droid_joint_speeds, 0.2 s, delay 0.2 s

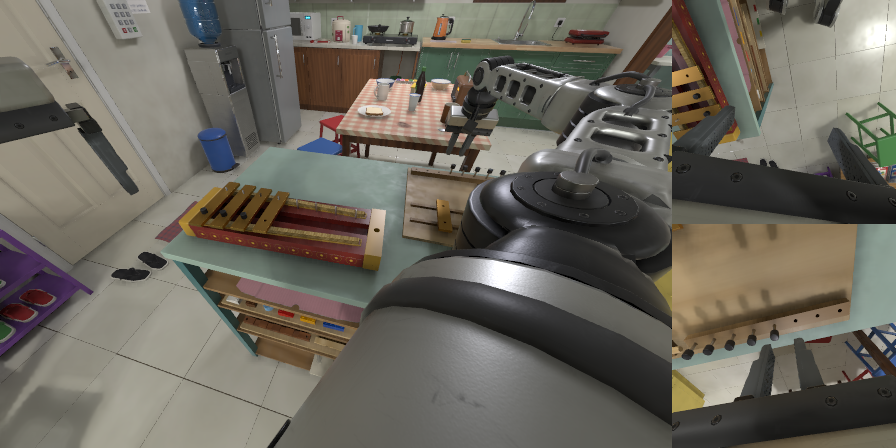R joints 82 103 -83 59 87 -77 22, 217 -778 113, 10 -22 -97, 91 41 1, 25. L joints 117 8 -92 77 -64 97 -109, 428 -21 275, 0 0 -100, 0 100 0, 110. Torso joints 381. Base. Head -51 44. Camera 92 -63 428, 45 -55 -70, -77 -63 0

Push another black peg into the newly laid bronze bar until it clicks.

[-0.01, -0.03, -0.08, -0.10, 0.07, 0.07, -0.07, 0.78, 0.00, -0.01, 0.00, -0.01, 0.00, 0.00, 0.00, 0.00, 0.000, 0.000, 0.000, 0.00, 0.00, 0.00]
